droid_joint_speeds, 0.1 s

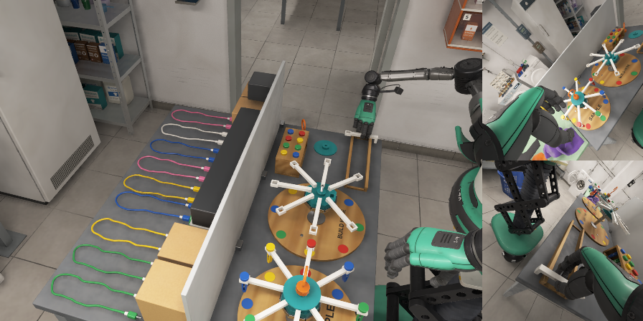R joints 109 90 -126 77 131 -81 -114, 338 -508 29, 1 0 -100, -1 100 0, 9, tips 15 34 125, 24 57 126, 6 58 125, -10 40 66, -21 39 59. L joints 105 103 -44 123 118 -100 10, 267 355 417, 0 0 -100, -94 35 0, 46, tips 15 -16 125, 21 -77 126, 4 -77 125, -12 -78 122, -28 -80 109. Torso joints 289. Base. Camera 451 790 1023, 22 -70 -68, -96 -29 -1

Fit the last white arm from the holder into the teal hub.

[0.03, 0.01, 0.04, -0.01, -0.03, -0.06, 0.02, 1.00, 0.011, 0.073, -0.037, -0.008, -0.027, -0.017, 0.000, -0.033, -0.017, 0.000, 0.000, 0.000, 0.000, 0.000, 0.000, 0.00, 0.01, 0.00, 0.00, 0.00, 0.00, -0.01, 0.52, 0.000, 0.000, 0.000, 0.000, 0.000, 0.000, 0.000, 0.000, 0.000, 0.000, 0.000, 0.000, 0.000, 0.000, 0.000, 0.000, 0.000, 0.000, 0.00]
